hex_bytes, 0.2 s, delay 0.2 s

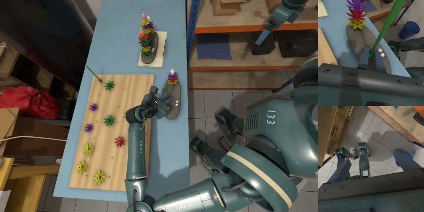R 404 481 471, 0 100 0, 74 0 68, 110. L -12 618 252, 53 64 55, 72 0 -69, 13. Base. Camera 681, -8 94 33, 100 9 0

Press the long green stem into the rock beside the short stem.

80080080080080080000084E7EA876800800800FF2800800800
